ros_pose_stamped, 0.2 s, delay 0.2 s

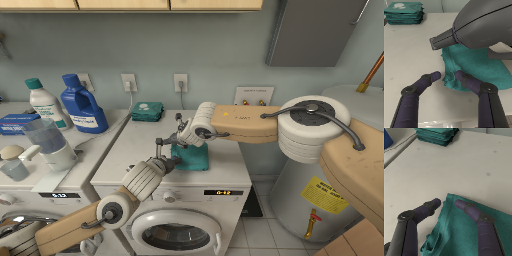R 614 45 64, 65 31 -69, 33 -94 -11, 24, tips 0 -21 146, 0 20 147. L 523 65 60, 82 -14 -56, -14 -99 4, 25, tips 0 21 146, 0 -20 147. Base. Head -3 36. Camera 114 -4 492, 81 -4 -58, -5 -100 0
right_pose: {position: {x: 0.6137, y: 0.0446, z: 0.0638}, orientation: {x: -0.910, y: -0.134, z: -0.375, w: 0.115}}
right_gripper: {position: 0.0243}
right_thumb: {thumb_x: 0.0000, thumb_y: -0.0208, thumb_z: 0.1460}
right_index: {index_x: 0.0000, index_y: 0.0201, index_z: 0.1467}
left_pose: {position: {x: 0.5230, y: 0.0646, z: 0.0604}, orientation: {x: 0.882, y: -0.052, z: 0.466, w: 0.050}}
left_gripper: {position: 0.0246}
left_thumb: {thumb_x: 0.0000, thumb_y: 0.0209, thumb_z: 0.1463}
left_index: {index_x: 0.0000, index_y: -0.0203, index_z: 0.1466}
base: {forward: 0.0000, left: 0.0000, turn_left: 0.000}
head: {pan: -0.050, tilt: 0.621}

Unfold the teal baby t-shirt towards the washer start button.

right_pose: {position: {x: 0.6140, y: 0.0427, z: 0.0665}, orientation: {x: -0.911, y: -0.134, z: -0.373, w: 0.115}}
right_gripper: {position: 0.0249}
right_thumb: {thumb_x: 0.0000, thumb_y: -0.0205, thumb_z: 0.1459}
right_index: {index_x: 0.0000, index_y: 0.0203, index_z: 0.1462}
left_pose: {position: {x: 0.5223, y: 0.0635, z: 0.0622}, orientation: {x: 0.882, y: -0.051, z: 0.465, w: 0.050}}
left_gripper: {position: 0.0252}
left_thumb: {thumb_x: 0.0000, thumb_y: 0.0211, thumb_z: 0.1463}
left_index: {index_x: 0.0000, index_y: -0.0204, index_z: 0.1466}
base: {forward: 0.0000, left: 0.0001, turn_left: 0.000}
